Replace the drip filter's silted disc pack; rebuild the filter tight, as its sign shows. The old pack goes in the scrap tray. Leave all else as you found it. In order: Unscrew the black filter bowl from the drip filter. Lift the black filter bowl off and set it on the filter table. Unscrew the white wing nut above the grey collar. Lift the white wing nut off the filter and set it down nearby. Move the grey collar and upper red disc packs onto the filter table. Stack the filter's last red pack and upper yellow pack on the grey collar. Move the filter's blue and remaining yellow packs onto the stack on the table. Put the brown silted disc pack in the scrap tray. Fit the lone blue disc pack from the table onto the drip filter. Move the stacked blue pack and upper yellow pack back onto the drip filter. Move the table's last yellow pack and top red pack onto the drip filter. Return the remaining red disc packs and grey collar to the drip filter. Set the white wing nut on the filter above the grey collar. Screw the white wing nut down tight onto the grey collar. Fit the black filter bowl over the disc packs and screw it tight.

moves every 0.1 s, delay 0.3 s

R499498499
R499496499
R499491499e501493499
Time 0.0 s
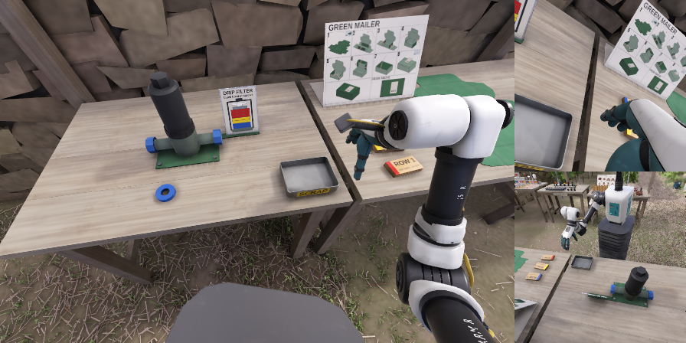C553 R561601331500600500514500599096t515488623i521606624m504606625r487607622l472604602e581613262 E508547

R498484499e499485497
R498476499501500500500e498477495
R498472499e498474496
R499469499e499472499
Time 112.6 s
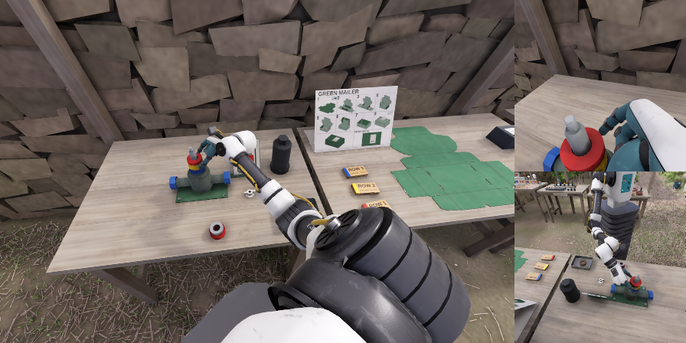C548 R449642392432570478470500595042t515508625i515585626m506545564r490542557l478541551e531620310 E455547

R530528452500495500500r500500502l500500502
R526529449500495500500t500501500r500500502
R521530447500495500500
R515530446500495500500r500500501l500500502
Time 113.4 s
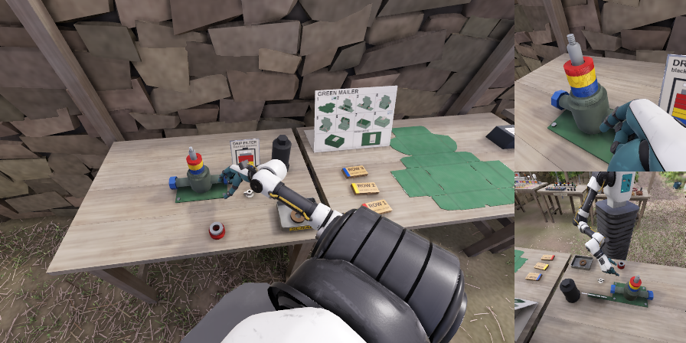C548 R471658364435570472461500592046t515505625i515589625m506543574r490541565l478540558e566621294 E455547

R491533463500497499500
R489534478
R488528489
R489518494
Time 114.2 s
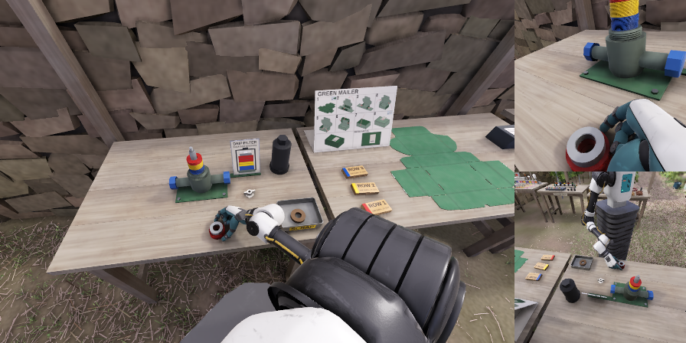C548 R468681337437571468454500589046t515505625i515589625m506543574r490540566l479539559e560631270 E455547

hold
Rt500504500i500495500
hold
Rt500504500
Rt500503500i500495500
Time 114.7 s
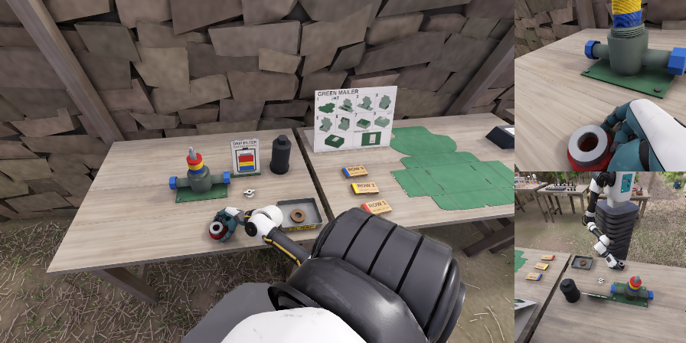C548 R467682337437571468454500589046t515505625i515589625m506543574r490540566l479539559e558631270 E455547

Rt500503500i500495500
Rt500503500i500495500
Rt500503500i500495500
Rt500504500i499500500
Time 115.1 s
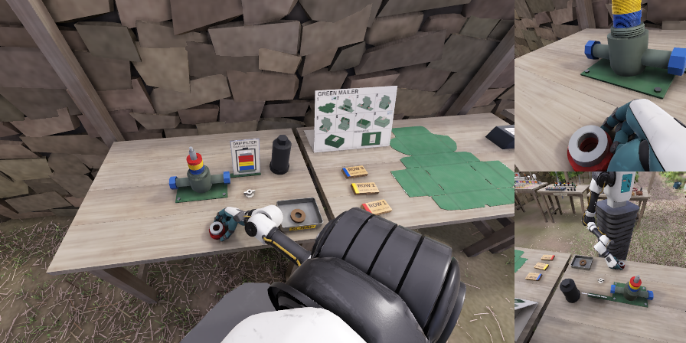C548 R467682337437571468454500589038t515510625i515582625m506543574r490540566l479539559e559631270 E455547

Rt500503500i500496500
Rt500510499i501490499m500500498r500500498l500501498
Rt501516498i502482497m500500497r500500497l501500497
Rt501516498m500500497l501500497
R499494499t501518498i502481497m500500497r500500497l501500497
R499486499500499501500m500500497r500500497
R498474501t501519497m500500497l500500498
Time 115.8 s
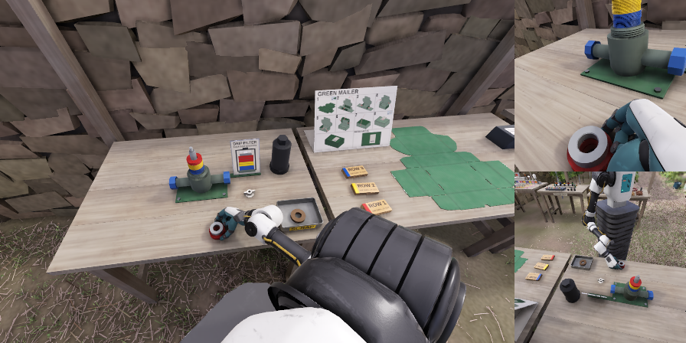C548 R467682337437571468454500589033t515513624i515579625m506543572r490540564l479539558e559631270 E455547

R496461506499500501500m500500497r500500497l500500498
R493453514499502501500
R489450523m500500497r500501497l500501498
R487451528500502500500
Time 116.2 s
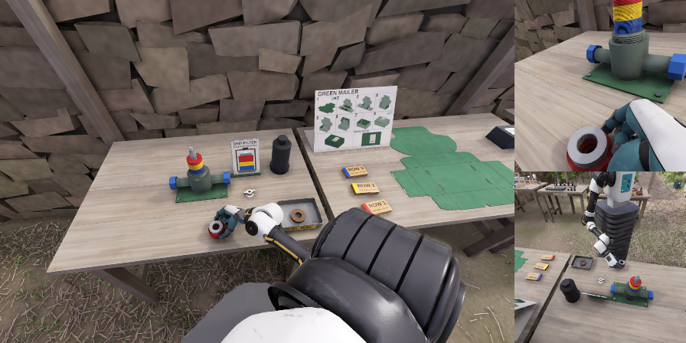C548 R467677337437570467453500589033t515512625i515578625m506543569r490540561l479539555e560630270 E455547

R485451530500503500500
R485451530500503500500m500501498r499501499l500501499
R485451530500503500500
R486450530500503500500
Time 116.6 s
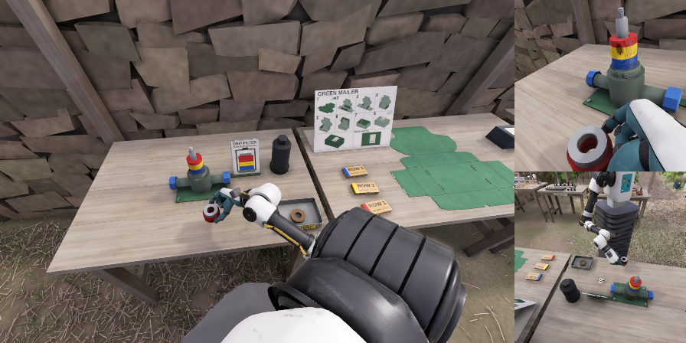C548 R464659345436570468456500590033t515513624i515578625m506543565r491541558l479540552e561628279 E455547

R486451529500503500500m500501499r500501499l500501499
R486451529501503500500
R486451529501503500500
R485455532500503500500
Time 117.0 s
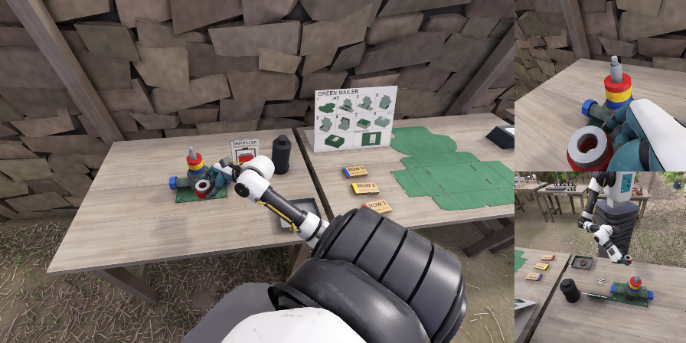C548 R459641356435570470459501591033t515513624i515578625m506544563r490542557l478541551e557626292 E455547

R483461537500504500500
R481474541500504500500
R479491543501504500500
R481505539501504500500
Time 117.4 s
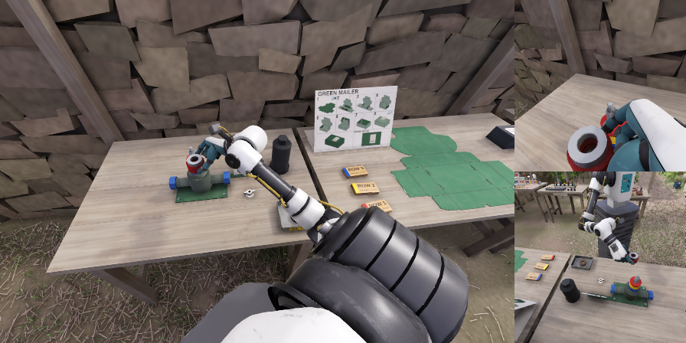C548 R453622369433570473463500593034t515513624i515578625m506545563r490542556l478542551e547621305 E455547

R485512530500504500500
R492511518
R497505507
hold
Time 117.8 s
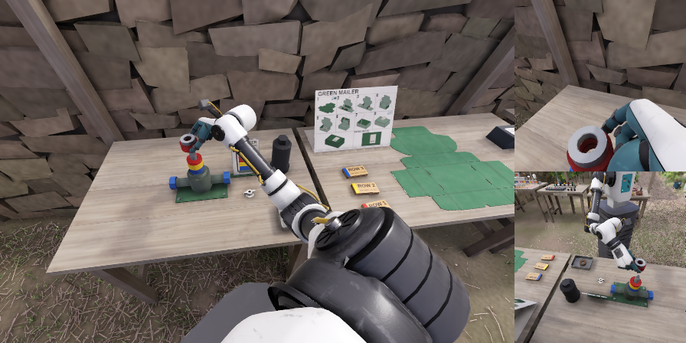C548 R446617385432570476467500595034t515513624i515578625m506545563r490542556l478542551e531618313 E455547

hold
hold
hold
hold
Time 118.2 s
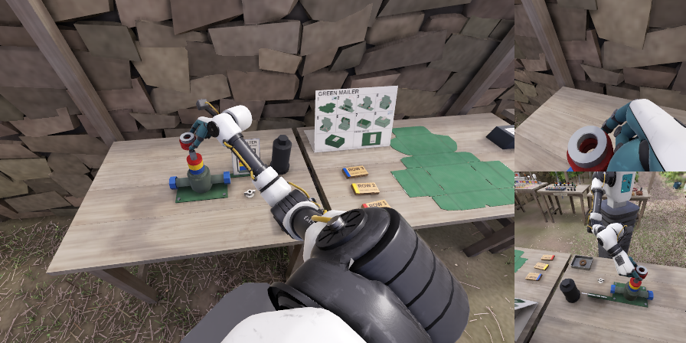C548 R444621390432570478470501595034t515513624i515578625m506545563r490542556l478542551e526617314 E455547

hold
R501498498
hold
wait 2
R500507499501500500500
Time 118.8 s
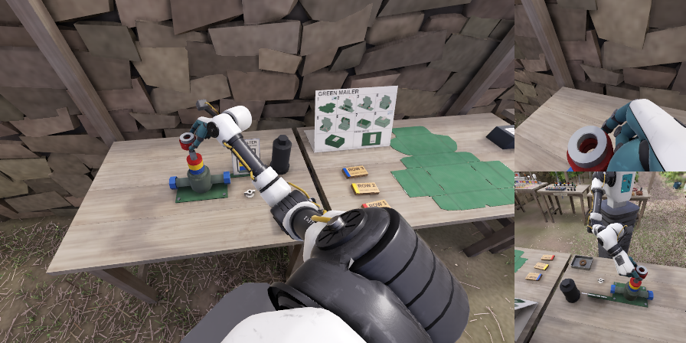C548 R444621390432570478470501595034t515513624i515578625m506545563r490542556l478542551e526617314 E455547

R500515500
R500520500
R500516499
R500515498
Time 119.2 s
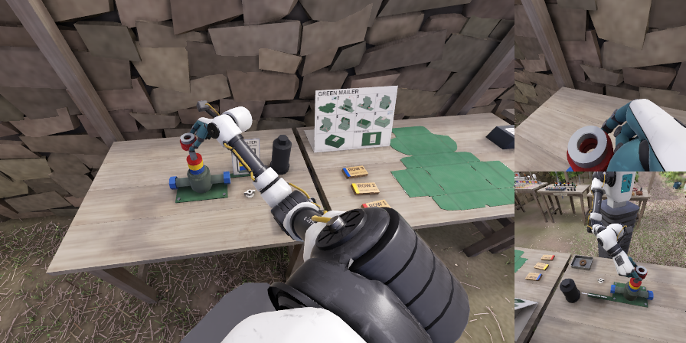C548 R444623390432570478470500595034t515513624i515578625m506545563r490542556l478542551e526617314 E455547

R500514498
R500514499
R500513499
R500512499
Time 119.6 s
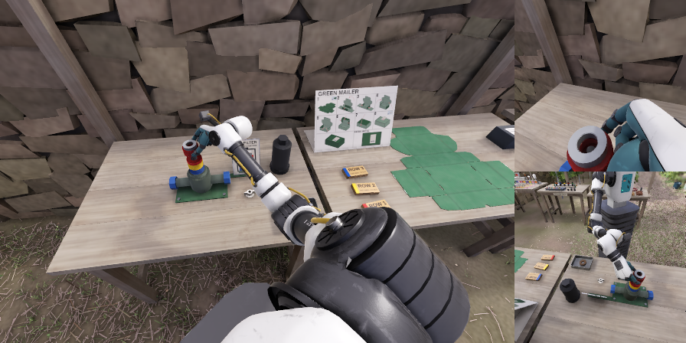C548 R444630390432570478470500595034t515513624i515578625m506545563r490542556l478542551e527619312 E455547

R500511498
R500506498
hold
hold
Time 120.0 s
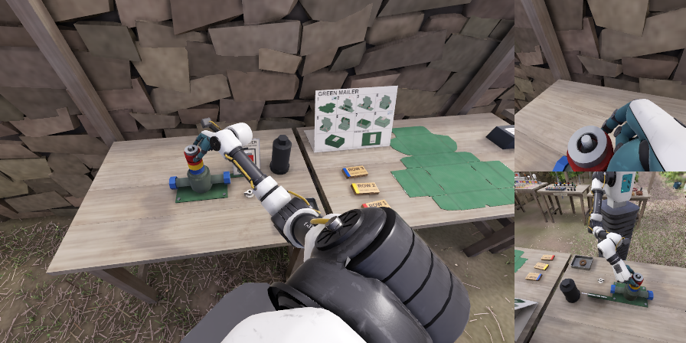C548 R444636391432570478470500595034t515513624i515578625m506545563r490542556l478542551e526620310 E455547

Rt501514499i501486498r500501500
R500498499t500505500i500495500r500501500
Rt500499500i500501500r500499500
R502497499t500497500i500503500r500499500
R511492502t500495500i500505500
R522487505t499491500i500510500m500499505r500499504l500498504
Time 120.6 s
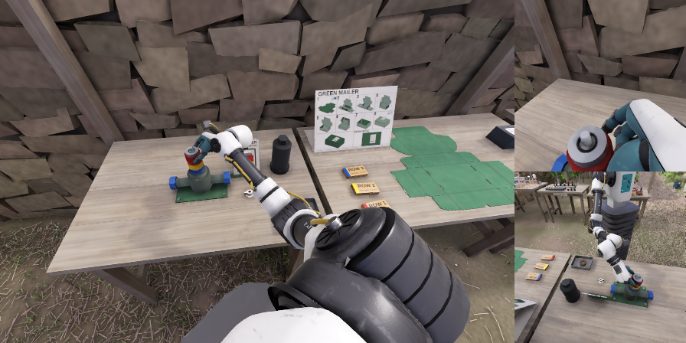C548 R444637391432570478470500595034t516512625i515578626m506545563r490543556l478542551e526620310 E455547

R531486506501500498500t499495500i500508500m500498507l500499503
R535490504502500495500m500498507r500499507l501498506
R535502498503500490500i500501500m500500506r500499505l501499503
R533516491504500486500m500500505r500499504l500500502
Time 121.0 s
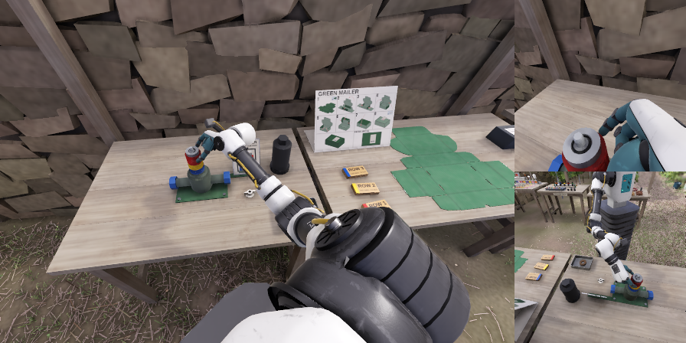C548 R448635392432570479470500595043t515507625i515584626m506545564r490542557l478541551e531619311 E455547

R532526487506500482500r500500502l500500502
R532530485506499480500r500500502l500499502
R532531485507499480500l501499503
R532532484506500480500
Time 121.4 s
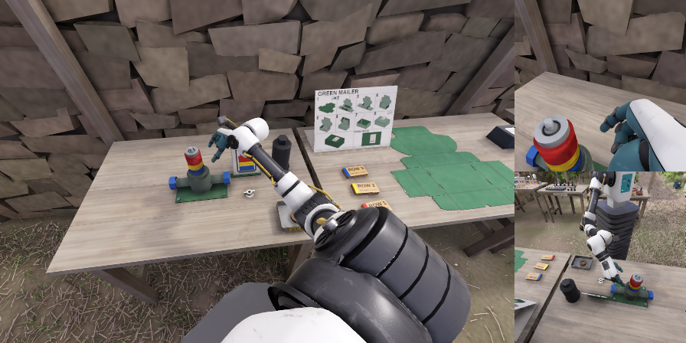C548 R461636392440578481470500595047t515504625i515589626m506543572r490540564l479539556e542618312 E455547

R532532485506500480500
R532531485506500480500
R531531485507500480500
R530531485507500480500
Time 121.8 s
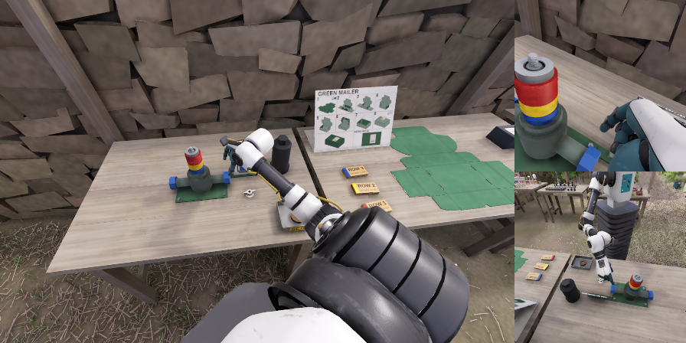C548 R475649387463592489469499595047t515504625i515589626m506543574r490540566l479539559e548621305 E455547

R524526487505500484500
R518519491503500488500
R510509495502500493500
hold
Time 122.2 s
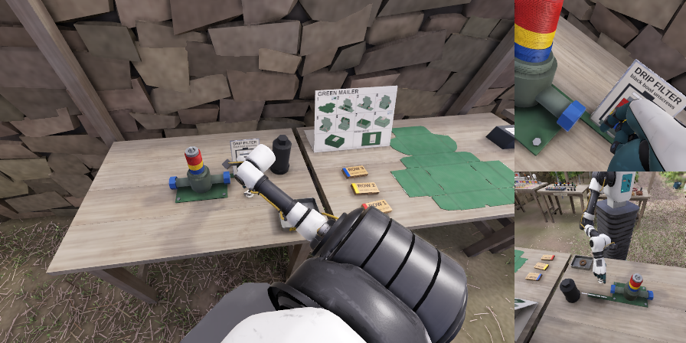C548 R488662382489599497469499595047t515504625i515589626m506543574r490540566l479539560e550626296 E455547

R500499499
hold
hold
hold
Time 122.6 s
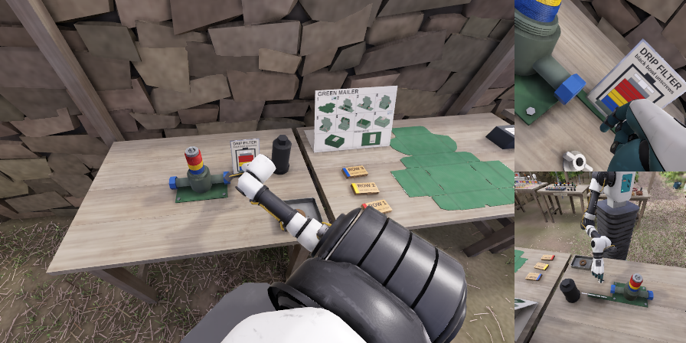C548 R494668380500600500469500595047t515504625i515589626m506543574r490540566l479539560e550628293 E455547

hold
R499498500
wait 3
R499512498500503500500t500511500i500490500
R500526497500506500500
R500532496t500510500i500490500
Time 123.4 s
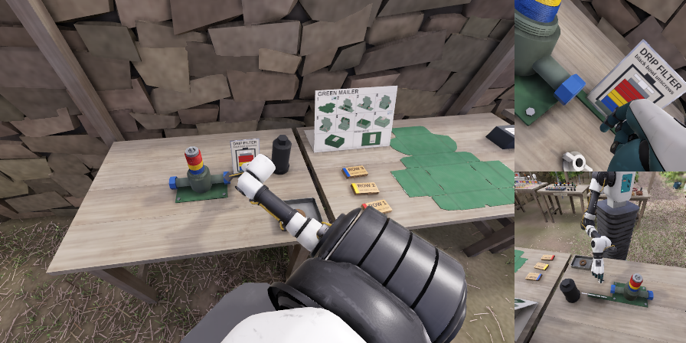C548 R494668380500600500469500595047t515504625i515589626m506543574r490540566l479539560e550628293 E455547

R500527498t500509500i500494500
R499516499500501500500t500507500i500495500
R499506499t500502500i500494500
Ri500498500
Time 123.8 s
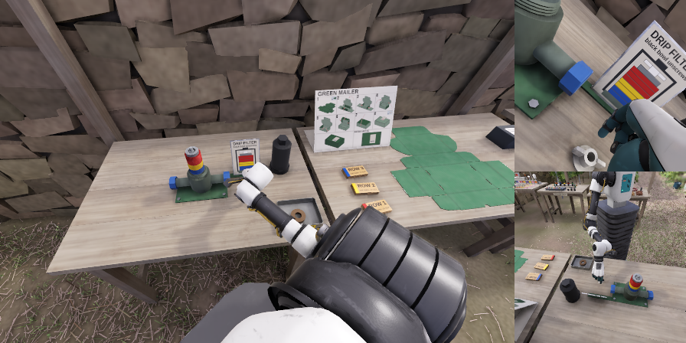C548 R494677380500600500474500597031t515515625i515579626m506543574r490540566l479539560e547630290 E455547

Rt501504499i501493499l500500499
Rt500502500i500499500l500501500
Rt500504499i500494499
Rt500504500i500496500l500500501
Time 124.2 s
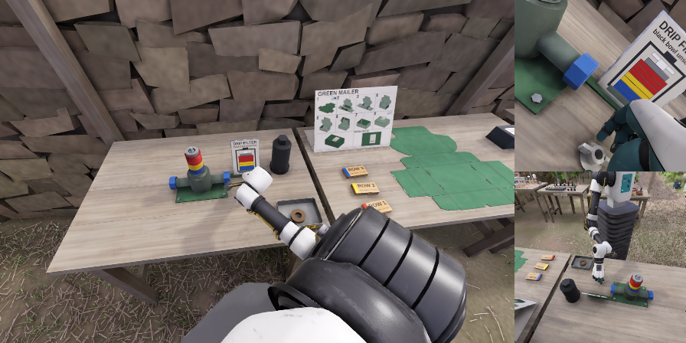C548 R494680379500600500475500597024t515519625i515574626m506543574r490540566l479539560e545630289 E455547

Ri500495500
Rt500503500i500496500
Rt500503500i500496500
Rt500503500i500495500
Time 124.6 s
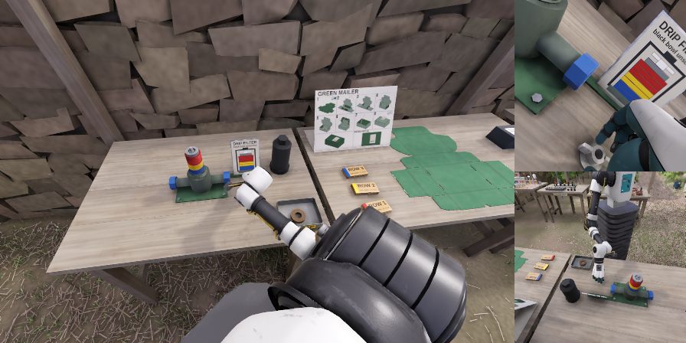C548 R494680379500600500475500597016t515524624i515568625m506543574r490540566l479539560e545630289 E455547

Rt500503500i500496500
Rt500504500i500495500
Rt500504500i500495500
Rt500501500i500498499
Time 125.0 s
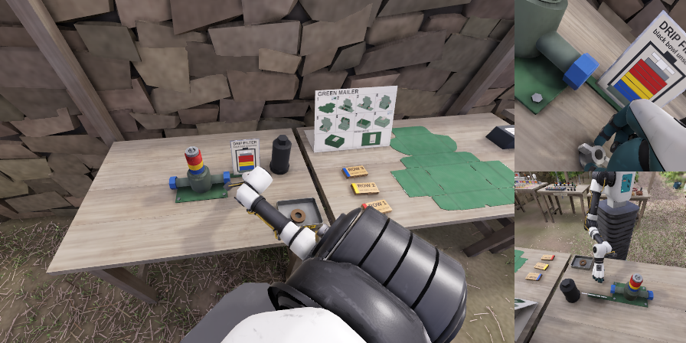C548 R494680379500600500475500597011t515527624i516563625m506543574r490540566l479539560e545630289 E455547

Rt500505499i501494498m500500498r500500498l500500498
Rt500506498m500500497r500500497l501500497
R500495500t500508498i501493498
R500487500m500500497r500500497l501500497
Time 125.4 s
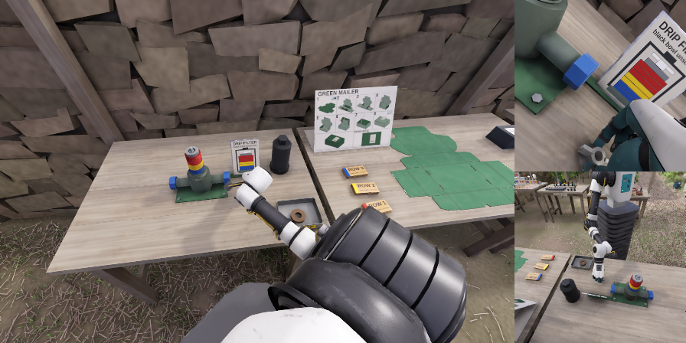C548 R494680379500600500475500597009t515528625i515561626m506543574r490540566l479539560e545630289 E455547

R497475500i501493498m500500497r500500497
R492462500501502500500t501507498m500500497l500500498
R484455502500505500500t501508498m500500497r500500497l500500498
R476452504500509500500i501492498m500500497l500501498
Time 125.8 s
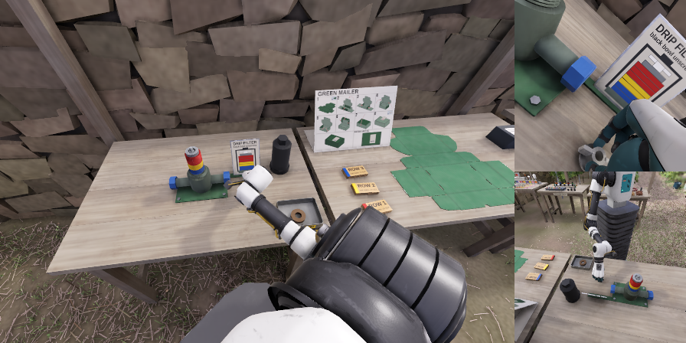C548 R494678380500600500475500597007t515529624i516560625m506543570r490540562l479539556e546630289 E455547

R469452506500511499500m500500497r500501498l500501498
R466452506500512499500m500500497l500501498
R466452506500512500500t501509498i501491497r499501498
R467453505500512500500m500501498l500501499
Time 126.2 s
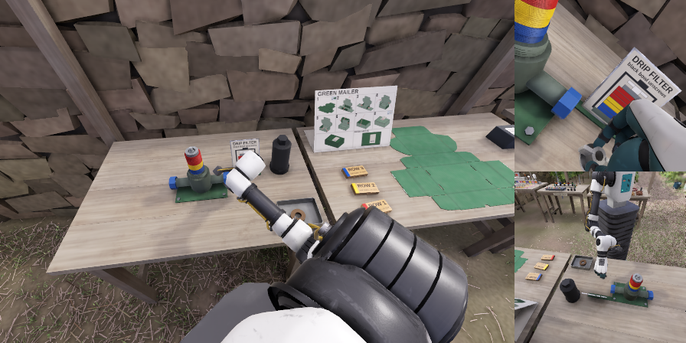C548 R487661381500600501483499599007t515530624i516560625m506544567r491540559l479540554e541629293 E455547

R468453505500512500500t502510498i502490497r499501499l500501499
R468453505500512500500t502511497r500501499
R467453506500512500500m500501499l500501499
R467453505500512500500i501490497r500501499
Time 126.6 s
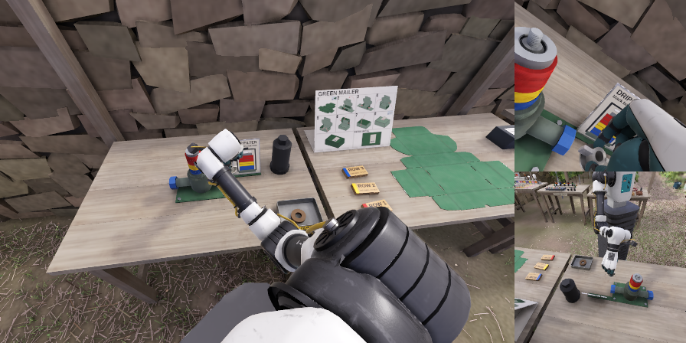C548 R475643383500600500499500600007t515529624i516560625m507544564r490541557l478541552e520627297 E455547

R465456505500513500500
R461461506500515500500i501489496r500501499
R458472507500516499500
R458484507501515500500t501511497i502488496r500501500
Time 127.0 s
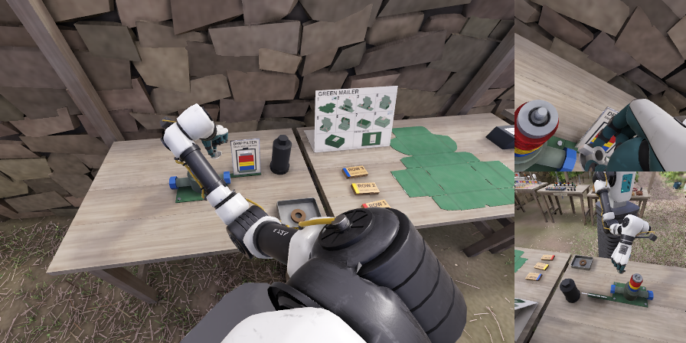C548 R462625386500600500516500599007t516530624i516560626m507545563r490542556l478542551e499618303 E455547

R466497505501512500500
R478508503501508500500
R489511501500504500500
hold
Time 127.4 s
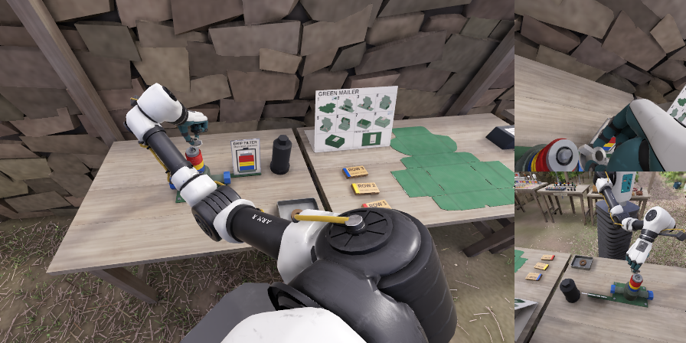C548 R446616389500600500536500593007t516530624i516560625m507545563r490543556l478542551e482602306 E455547

R499500499
hold
hold
hold
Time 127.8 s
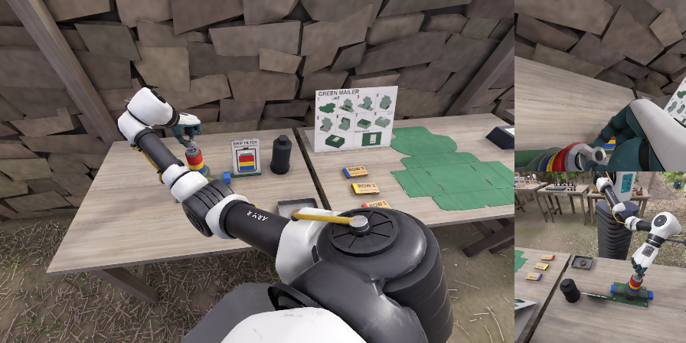C548 R442620390501600500541500591007t516530624i516560625m507545563r490543556l478542551e478598307 E455547

hold
R501498498
hold
R501498498
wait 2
R500503499500501500500
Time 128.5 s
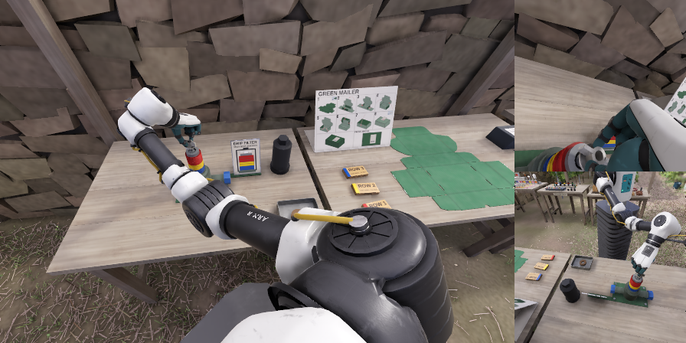C548 R442620390500600500541500591007t516530624i516560625m507545563r490543556l478542551e478598306 E455547

R500507500
R500510500
R500508499
R500505498
hold
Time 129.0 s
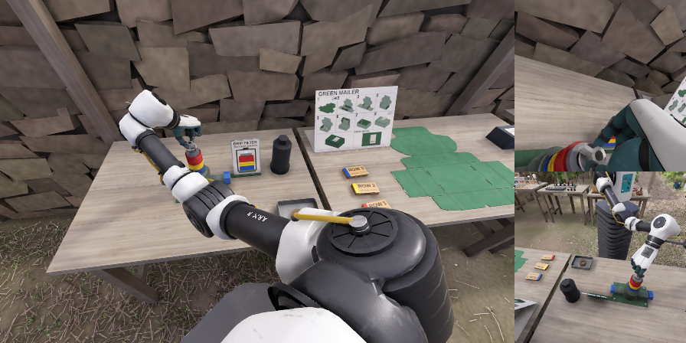C548 R442622390500600500541500591007t516530624i516560625m507545563r490543556l478542551e478598306 E455547

R501499498
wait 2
Rt500506499i500494499
R501499498500499500500t499500500i500499500
Rt500498500i500502500
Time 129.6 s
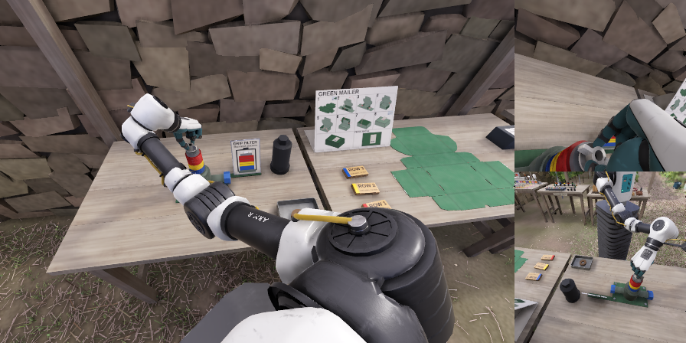C548 R442624390500600500541500591007t516530624i516560625m507545563r490543556l478542551e479599306 E455547

R502499497500500500500t500496500i500504500
R509498491t500490500i500513500m500500502r500499502l500499501
R517496483t499485500i499518499m500498507r500500504l500500503
R516496470t499491500i499513499m500500506r500499504l500499503
R508497460i499505500m500500506r500498507l501498506
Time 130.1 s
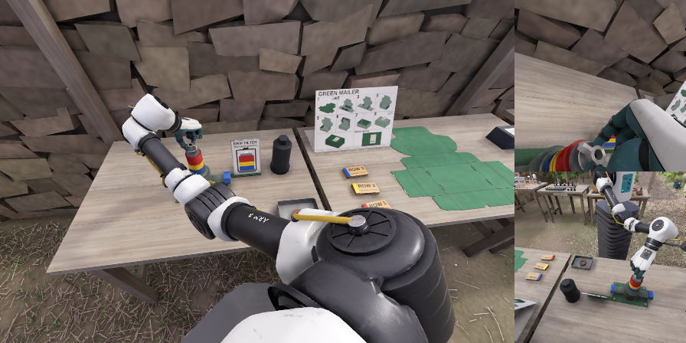C548 R443624390500600500541500591013t516527624i516564626m507545563r490543556l478542551e479599306 E455547

R486499464m500500505r500498505
R467499477r500499504l500500503
R460498499m500499503r500500502l500500502
R468498518
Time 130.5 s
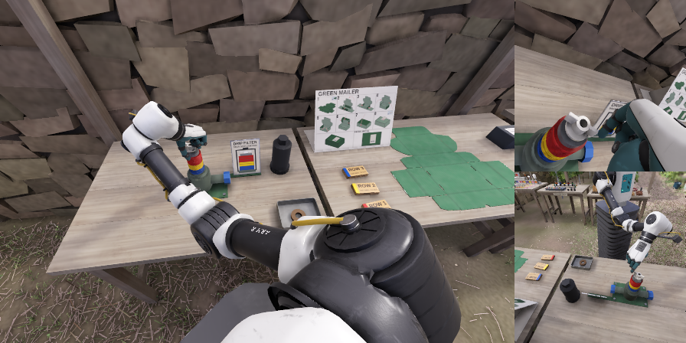C548 R447624378500600500541500591030t515516624i515578625m507545570r490541562l478540556e481608299 E455547

R486498529500496500500r500500501
R502498530500493501500
R518498522500490501500
R528498511501490501500
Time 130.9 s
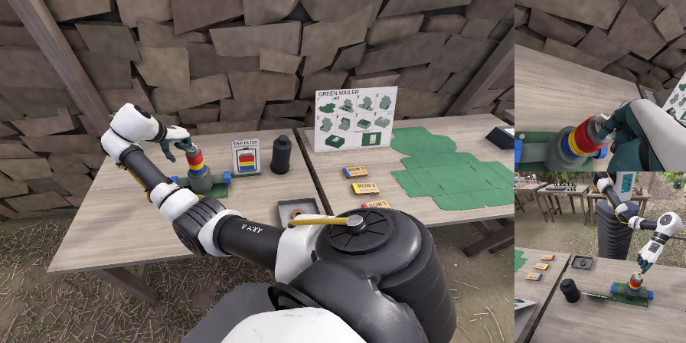C548 R434624380501600500541500591029t515516624i515577626m507544574r490540565l478540559e475602298 E455547

R530499495501490500500i500503500
R527499482500490500500
R513499472500490500500i499503499
R499499470500490500500
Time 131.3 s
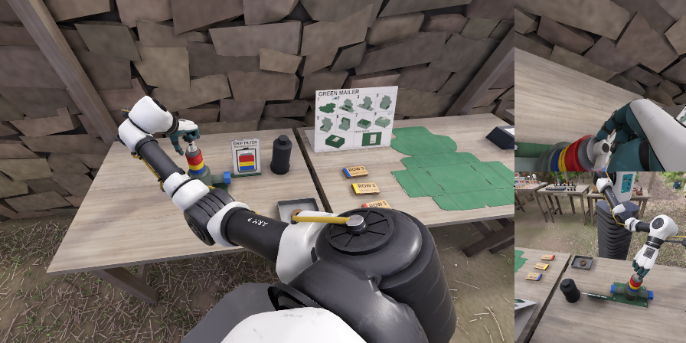C548 R441624387500600500529500596028t515516624i515575626m507544574r490540566l478539559e479601303 E455547

R483499477500490499500
R475498489500490499500i500495500
R475498506500489500500i501495500
R482499520500489501500i502496501
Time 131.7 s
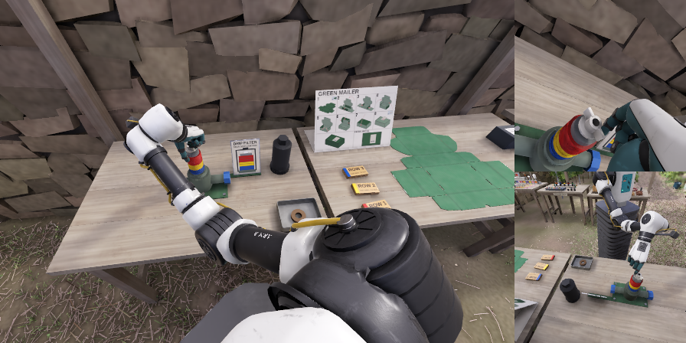C548 R444624378500600500516500599032t515516624i514583625m507544574r490540566l478539559e483611297 E455547

R498500528500489500500
R513499527500490500500
R526498514500490500500i501503500
R532498500500490501500
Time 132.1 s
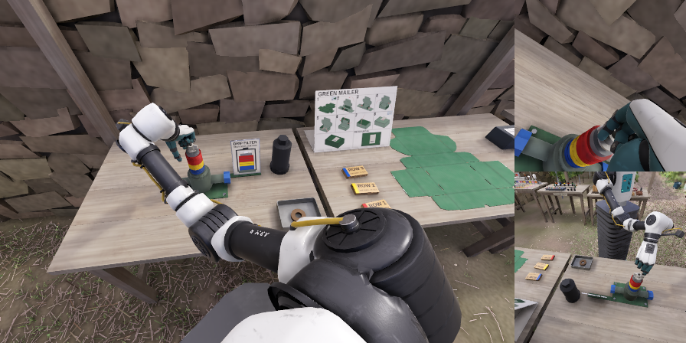C548 R437624382500600500502500600028t515516624i515574625m507544574r490540566l478539559e481608298 E455547

R527498484500490500500i500504500
R518498474500490500500i499503500
R501498471500490500500
R486499475500490500500i499497500
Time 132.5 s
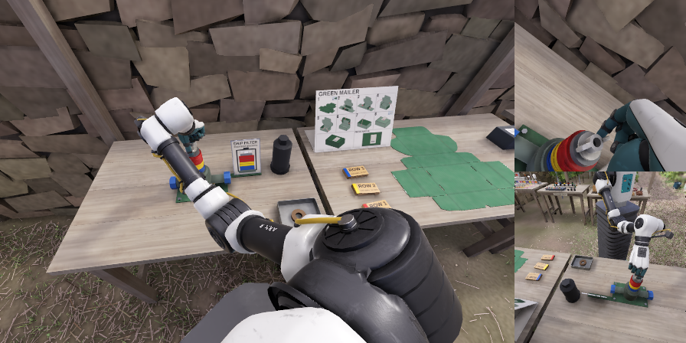C548 R446624386500600500488500599029t515516624i517577625m507544574r490540566l478539559e489611303 E455547

R475499489500490500500i500494500
R472500503500489500500i501495500
R480500518500489500500i501497500
R494499527500490500500
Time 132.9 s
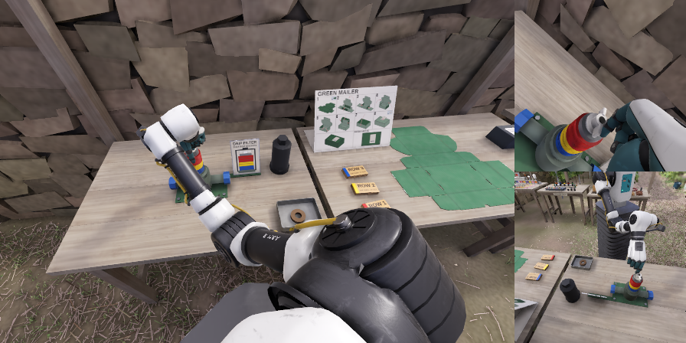C548 R445624377500600501475499597031t515516624i514580625m507544574r490540566l478539559e491617298 E455547

R512499527500490500500
R525498519500490500500i500504500
R531498503500490500500
R530497488500490500500i499504500
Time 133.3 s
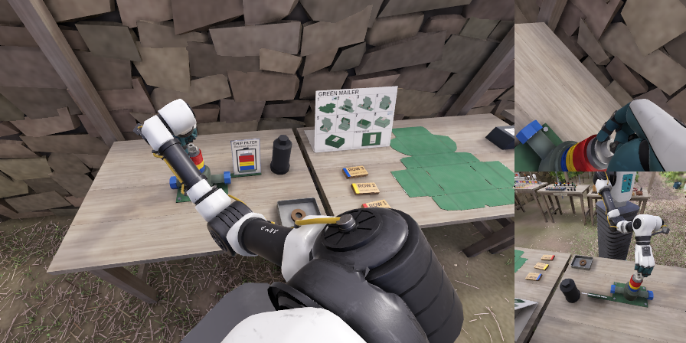C548 R440625385500600500461500592027t515516624i515573625m507544574r490540566l478539559e490612303 E455547

R518498476500490500500i499502500
R504498471500490500500
R487499476500490500500i500496500
R475500485500489500500i502494501
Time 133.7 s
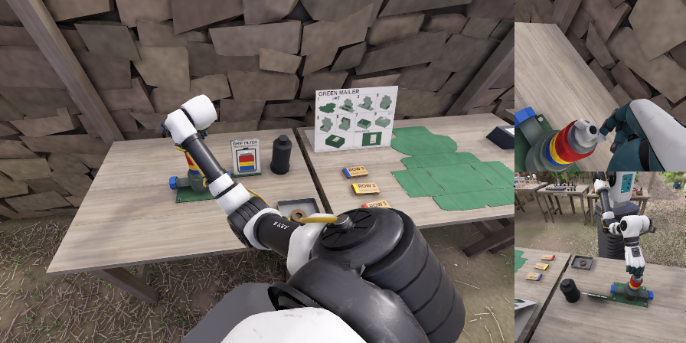C548 R450625385500600500449500586031t515516624i515581625m507544574r490540566l478539559e500615307 E455547

R472499502500489500500i502496501
R478500517499489500500i502498500
R493499528500490500500i501501500
R508499529500490500500i501503500
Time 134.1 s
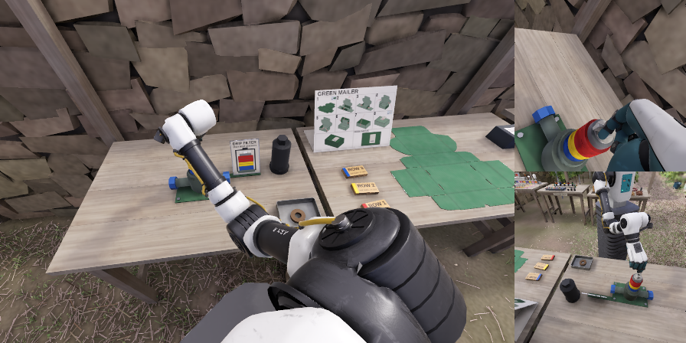C548 R445625379500600501438500578029t515516624i514576626m507544574r490540566l478539559e499617303 E455547

R523498520500490500500i500505500
R530498507500490501500i499505500
R528498490501490501500i498504500
R520498478501490500500
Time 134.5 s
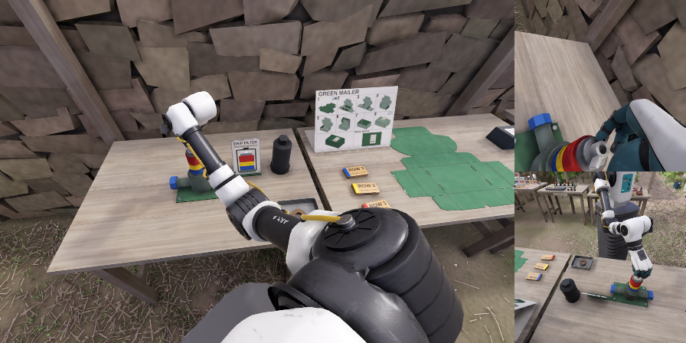C548 R444625388501600500427501568027t515516624i517574625m507544574r490540566l478539559e499611311 E455547

R505498472500490499500i499497500
R489499474499490500500i501494500
R475499484499489500500i502494500
R471500498500489500500i502497500
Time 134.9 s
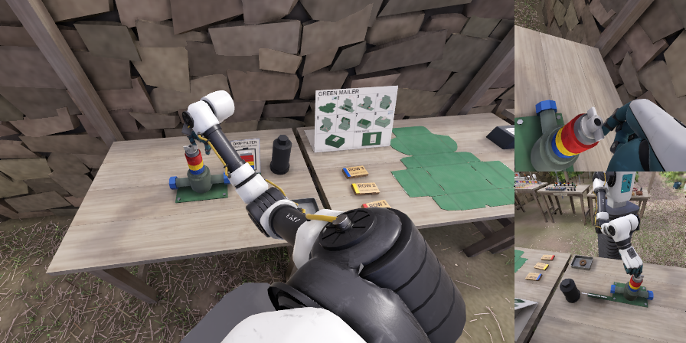C548 R453625385500600501419499558032t515516624i513583625m507544574r490540566l478539559e510614313 E455547

R478499514500489500500
R489499523500490500500i501502500
R501499524500490500500i500504500
R507498517500491500500
